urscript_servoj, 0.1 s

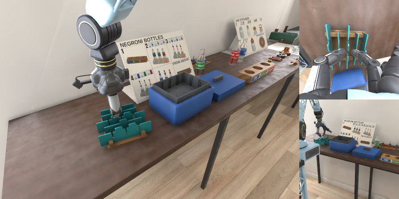R joints -29 42 -5 96 -2 36 40, 732 303 105, 12 -2 -99, 97 -22 12, 14, tips 0 -22 176, 30 125 157, 0 16 178, -30 120 161. Torso joints 561. Camera 281 448 452, 69 -46 -56, -57 -82 -3
servoj([-0.5071, 0.7372, -0.0791, 1.6688, -0.0314, 0.6363, 0.6989])
rq_move(231)
set_thumb([0.000, -0.022, 0.176])
set_index([0.030, 0.125, 0.157])
set_middle([0.000, 0.016, 0.178])
set_ring([-0.030, 0.120, 0.161])
set_torso([0.561])

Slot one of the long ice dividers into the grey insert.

servoj([-0.5074, 0.7374, -0.0791, 1.6702, -0.0314, 0.6348, 0.6990])
rq_move(228)
set_index([0.030, 0.124, 0.157])
set_middle([0.000, 0.017, 0.177])
set_ring([-0.030, 0.125, 0.157])
